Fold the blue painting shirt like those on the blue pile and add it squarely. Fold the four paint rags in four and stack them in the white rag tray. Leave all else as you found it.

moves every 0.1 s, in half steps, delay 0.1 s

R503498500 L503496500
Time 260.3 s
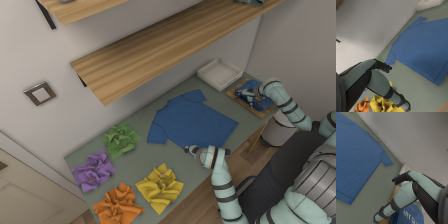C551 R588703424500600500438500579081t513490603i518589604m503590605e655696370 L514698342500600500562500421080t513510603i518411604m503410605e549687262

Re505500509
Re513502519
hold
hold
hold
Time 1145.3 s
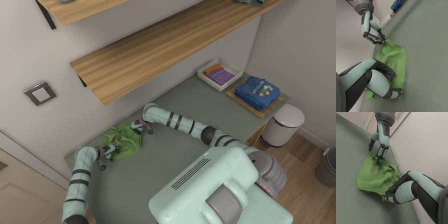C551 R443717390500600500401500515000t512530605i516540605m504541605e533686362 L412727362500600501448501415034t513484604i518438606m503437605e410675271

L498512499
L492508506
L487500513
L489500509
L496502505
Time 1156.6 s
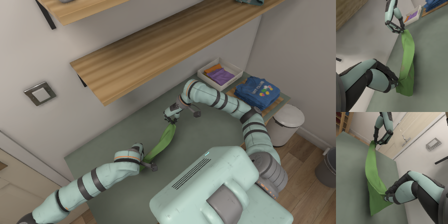C551 R492674376500600500400500491000t512530605i516540605m504541605e577668374 L460675333500600500510500400000t512464603i517455605m503456604e401636269

R524468494498494499500e512482502 L531468484500494500500
R522468495500494500500 L531468484500494500500
R521468494500494500500 L531466484498494499500
R521468494500494500500 L530466486498494499500
R521470494500496500500 L529468488500494500500
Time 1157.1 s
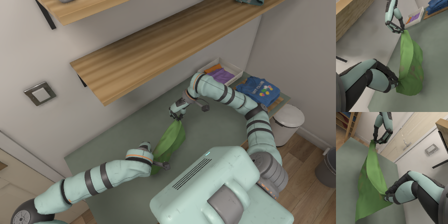C551 R498666375500600500401500486000t512530605i516540605m504541605e581662375 L469667330500600500516500401000t512464603i517455605m503456604e406624274

R518472494500496500500 L526472488500494500500
R512476495501496498500 L519476490
R508482496 L512482492500498500500
R503490497498498499500 L505490494
hold
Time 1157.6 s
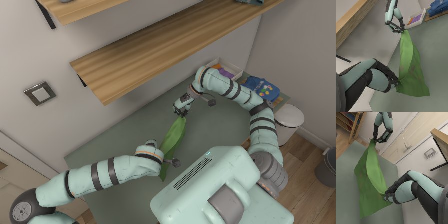C551 R502661374500600501402500483000t512530605i516540605m504541605e583658375 L474661328500600500519500402000t512464603i517455605m503456604e410617276

R500498497500500500500
Li500504499
R500496497 Lt500503502i501499501m500500501
Lt500501502i500502501m500502501
Li500503500m500503501
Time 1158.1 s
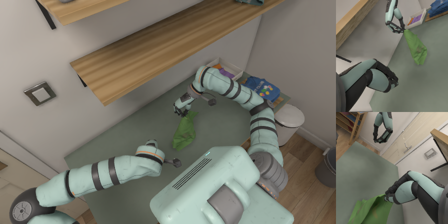C551 R502661374500600500402500482000t512530605i516540605m504541605e583658375 L474661328500600500519500402000t512465604i518455605m503455604e410617276

Lt501498499i500502499m500501500
Lt501492497i500506498m500502499
Lt501494498i500504499
Lt501496499m500501500
Li499503499
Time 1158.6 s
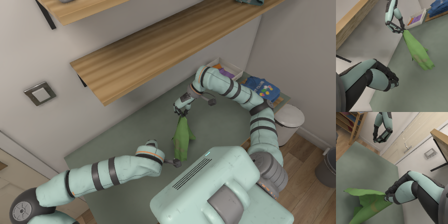C551 R502661374500600500402500482000t512530605i516540605m504541605e583658375 L474661328500600500519500402000t512464604i518457606m503457605e410617276

hold
hold
hold
hold
hold
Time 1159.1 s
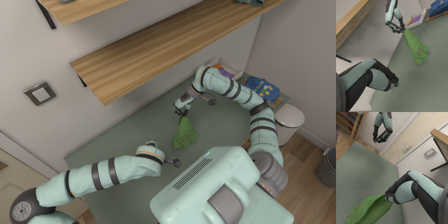C551 R502661374500600500402500482000t512530605i516540605m504541605e583658375 L474661328500600500519500402000t512464604i518457606m503457605e410617276

hold
hold
hold
hold
hold
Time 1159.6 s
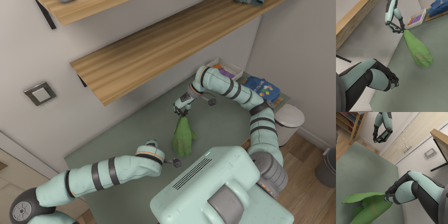C551 R502661374500600500402500482000t512530605i516540605m504541605e583658375 L474661328500600500519500402000t512464604i518457606m503457605e410617276

hold
Lt501497499
hold
hold
hold
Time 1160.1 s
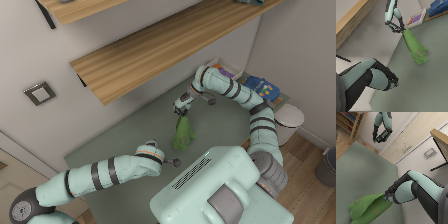C551 R502661374500600500402500482000t512530605i516540605m504541605e583658375 L474661328500600500519500402000t512464604i518457605m503457605e410617276

hold
Li500502499
hold
hold
hold
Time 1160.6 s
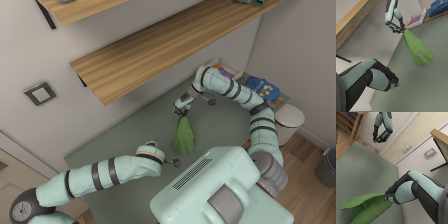C551 R502661374500600500402500482000t512530605i516540605m504541605e583658375 L474661328500600500519500402000t512464604i518457605m503457605e410617276

hold
hold
hold
hold
Li500503499
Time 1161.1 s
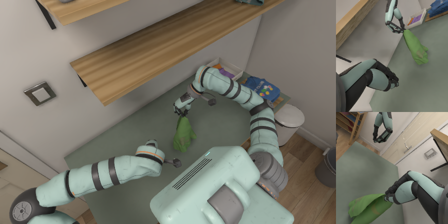C551 R502661374500600500402500482000t512530605i516540605m504541605e583658375 L474661328500600500519500402000t512464604i518457605m503457605e410617276

hold
hold
hold
Lt501496499i499503499
hold
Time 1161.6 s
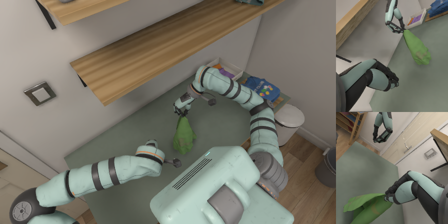C551 R502661374500600500402500482000t512530605i516540605m504541605e583658375 L474661328500600500519500402000t512464604i518457605m503457605e410617276

hold
hold
hold
R500482494500502503500 L500500494t501498499i500502499m500500499
R499466492500506506500 L498504493t500506500i500494500m500493500
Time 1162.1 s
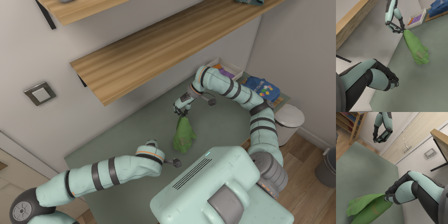C551 R502660374500600500402500483000t512530605i516540605m504541605e583658375 L474661328500600500519500402000t512464604i518457605m503457605e410617276

R501450490499510507500e496478505 L495510491t500516501i501484501m500486501
R499438489499512507500e498472506 L493514489501502498500t501520500i501482500m500484500
R497440487501516508500e499470504 L491516489i500485500m500486500
R497448487499518510500 L491516489500502500500m500491500
R498458490499520507500 L492518488
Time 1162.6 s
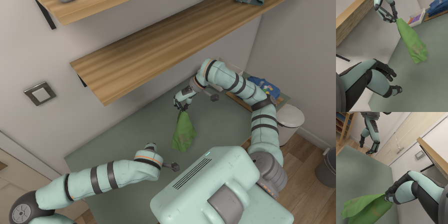C551 R501647372493600500400493494000t512530605i516540605m504541605e584650376 L473665326500600500518500402031t513483604i518438606m503440605e407621275

R498466490500524506500 L493518489500502500500
R498472490502524504500 L493518489e490528497
R496474489502524504500 L491518489502502501500
R495476491500524506500 L491520489
R495478491500524506500 L491518489500502500500
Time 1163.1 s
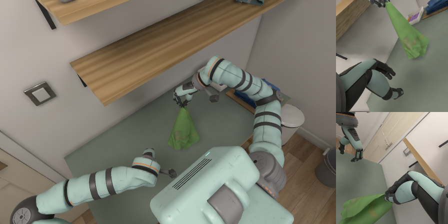C551 R500639370488599503402488517000t512530605i516540605m504541605e586642375 L471671324499600500516501401036t513485604i518436606m503437605e405627273

R496480492502524504500 L492518491
R498482490502524504500 L492518491500502500500
R496486492502524504500 L492518491
R496490492502524504500 L492518491500502500500
R498492493500524503500 L492520491
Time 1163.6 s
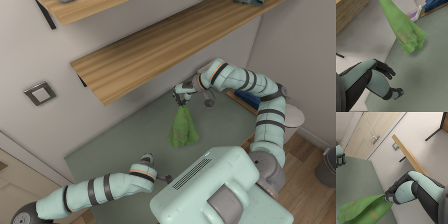C551 R499635369485599507409483539000t512530605i516540605m504541605e587634374 L468677322500600500515500401036t513485604i518436606m503437605e402632271

R497494495500524503500 L492520494
R497494495502524501500 L492520494
R498494493502524501500 L492518494
R497494495502526501500 L492518494
R495494493502526501500 L492520494
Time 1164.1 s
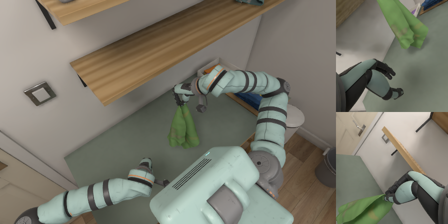C551 R498634368485598511421481559000t512530605i516540605m504541605e585627373 L466683321500600500514500401036t513485604i518436606m503437605e400638269

R495494493502524501500 L491520492
R497494495502524501500 L491520495
R498496493500524500500 L493520496
R498496493500524500500 L493520496
R498494496503524500500 L491520495
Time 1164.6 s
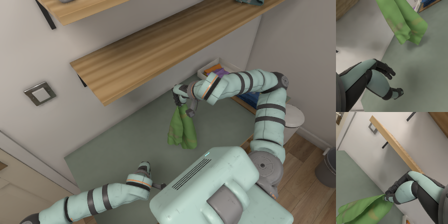C551 R497634368488598515438481576000t512530605i516540604m504541605e580620373 L464689320500600500514500401036t513485604i518436606m503437605e399643266

R498496496503524500500 L491518495
R498496493502522501500 L493516496
R500496494502520501500 L494516498
R500496497500516500500 L497512497
R500496497500512500500 L497508497
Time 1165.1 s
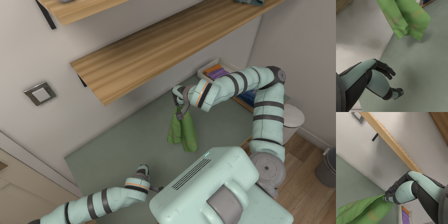C551 R497633367491598519455479587000t512530605i516540604m504541605e576613372 L462695320500600500514500401036t513485604i518436606m503437605e398648264

hold
hold
hold
hold
hold
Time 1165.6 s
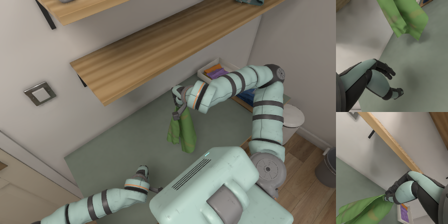C551 R497633367491598519458479588000t512530605i516540604m504541605e575613372 L461696320500600500514500401036t513485604i518436606m503437605e397649263

hold
hold
hold
hold
hold
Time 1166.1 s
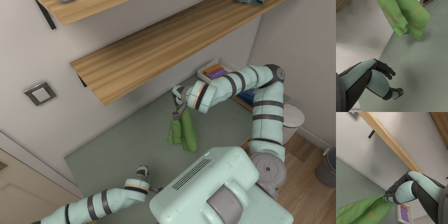C551 R497633367491598519458479588000t512530605i516540604m504541605e575613372 L461696320500600500514500401036t513485604i518436606m503437605e397649263

hold
hold
hold
hold
hold
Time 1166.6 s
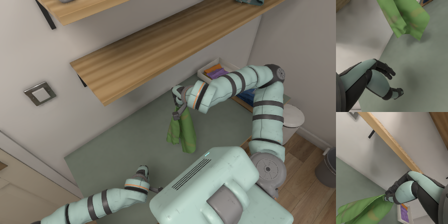C551 R497633367491598519458479588000t512530605i516540604m504541605e575613372 L461696320500600500514500401036t513485604i518436606m503437605e397649263

hold
hold
hold
hold
hold
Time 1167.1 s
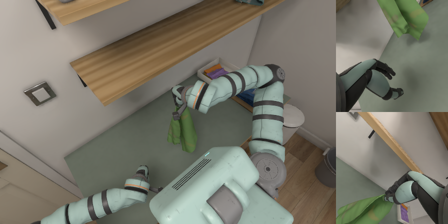C551 R497633367491598519458479588000t512530605i516540604m504541605e575613372 L461696320500600500514500401036t513485604i518436606m503437605e397649263

hold
hold
hold
hold
hold
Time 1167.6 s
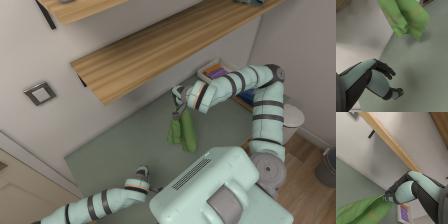C551 R497633367491598519458479588000t512530605i516540604m504541605e575613372 L461696320500600500514500401036t513485604i518436606m503437605e397649263

hold
hold
hold
R498504496 L497498497
R497514495 L494498495500502500500
R494522492498498499500e488518511 L490498494
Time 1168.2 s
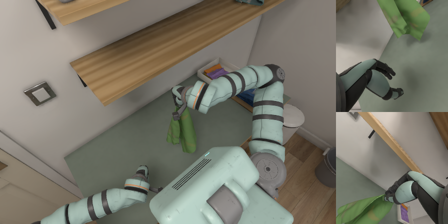C551 R497634367491598519458479588000t512530605i516540604m504541605e575613372 L461696319500600500514500401036t513485604i518436606m503437605e397649262

R492526491 L485498493500502500500e489510475
R489530488497498500500 L482500490500504500500
R486530486 L481500489500504500500
R484528484498496499500 L479500490500504500500
R481526482 L481500492502504501500
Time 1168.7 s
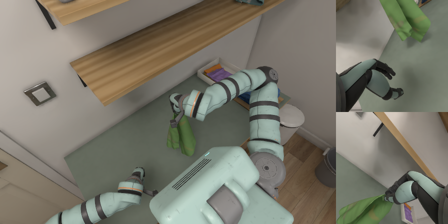C551 R494643365491598517457481588000t512530605i516540604m504541605e570617375 L456696317500600500511500401036t513485604i518436606m503437605e394650254

R477522481498496499500 L481500492502504501500
R475520479498494499500 L481502492500504500500
R472520477497494500500 L481502492500504500500
R472520474499494502500 L481502492500504500500
R471518476500494500500 L481500492500504500500
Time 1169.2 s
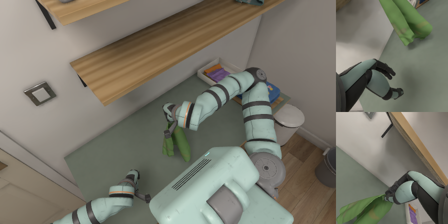C551 R487650359492599515452483586000t512530605i516540604m504541605e561619376 L450698316499600500507500400036t513485604i518436606m503437605e392650246

R469518474498496499500 L481502492500504500500
R469516474498496499500e452512504 L481502492500504500500
R472516474498494499500e455518501 L481502492500504500500
R474518475 L481502492500504500500
R472518477499496502500 L482502493500504500500
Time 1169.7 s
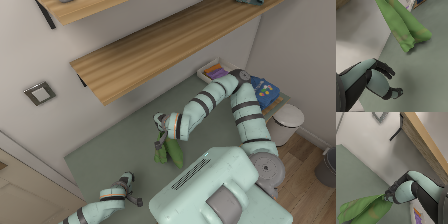C551 R478656352492599514448484584000t512530605i516540604m504541605e548621376 L444699313500600500503500400036t513485604i518436606m503437605e391649238

R472516477499496502500 L482504493500506500500
R472516477 L482504493
R474516475500498500500 L482504493500504500500
R474516475500496500500 L481506495500506500500
R472516477497496500500e463522495 L481506495
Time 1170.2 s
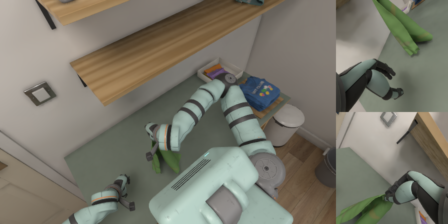C551 R470661346492599513446485583000t512530605i516540604m504540605e537622374 L439701312500600500498500400036t513485604i518436606m503437605e391649231

R472514477497496500500e463524495 L482506493500504500500
R477512478e465516492 L485506493500504500500
R480512480500498500500 L488504495500504500500
R484506484 L490500497
R489506488 L493502496500502500500
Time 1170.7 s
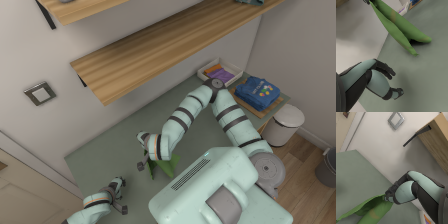C551 R463666340492599512443486581000t512530605i516540604m504540605e528625372 L434703310500600500494500400036t513485604i518436606m503437605e391648227

L498500499
hold
hold
hold
hold
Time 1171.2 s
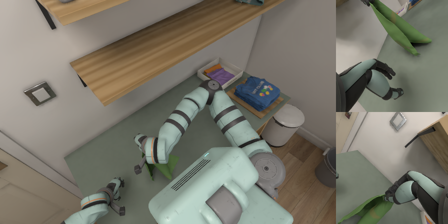C551 R461666339492599512443486581000t512530605i516540604m504540605e527625371 L433703310500600500494500400036t513485604i518436606m503437605e391648226

hold
L504496501
R506496500
L503498500
hold
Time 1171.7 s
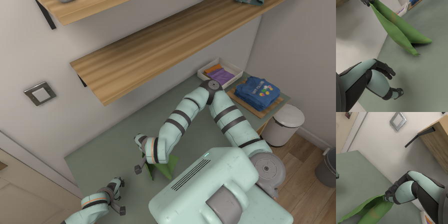C551 R462666339492599512443486581000t512530605i516540604m504540605e528625371 L433703310500600500494500400036t513485604i518436606m503437605e391648226

hold
R501498498
hold
hold
hold
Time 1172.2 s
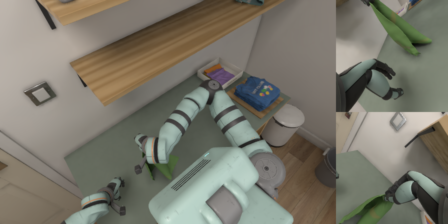C551 R461666339492599512443486581000t512530605i516540604m504540605e528625371 L433703310500600500494500400036t513485604i518436606m503437605e391648226

hold
hold
hold
R507500501500498500500
R513504503498496499500
R519510508
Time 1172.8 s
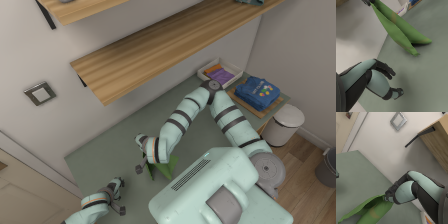C551 R462667340492599511442487580000t512530605i516540604m504540605e529626372 L433703310500600500494500400036t513485604i518436606m503437605e391648226

R522514511498496499500
R525516511497494497500
R529518512497494497500
R529520512498492499500e536544517
R529520512498490499500
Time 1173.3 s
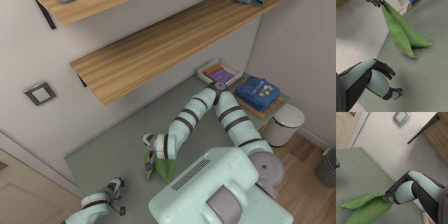C551 R469673343493599509437489577000t512530605i516540604m504540605e537634376 L433703310500600500494500400036t513485604i518436606m503437605e391648226

R528518513498490499500
R528518513498488499500
R528520513498488499500
R528520513498488499500
R528518513498488499500
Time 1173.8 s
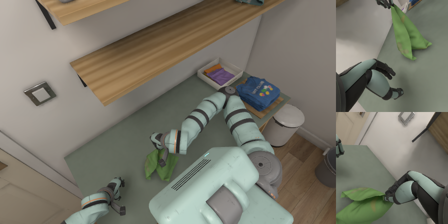C551 R476679347494600506429491570000t511530605i516539604m504540605e549645379 L433703310500600500494500400036t513485604i518436606m503437605e391648226

R528518513498488499500
R525516511498488499500
R522514508500490497500
R518512507501492498500e533526499
R513508506500494500500
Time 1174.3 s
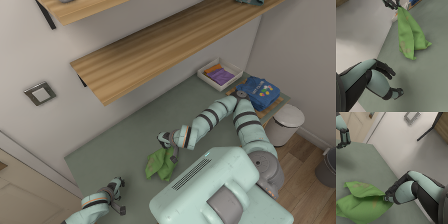C551 R482684350495600505422493562000t511530605i516539604m504540605e561652380 L433703310500600500494500400036t513485604i518436606m503437605e391648226

hold
hold
hold
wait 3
R500498497
hold
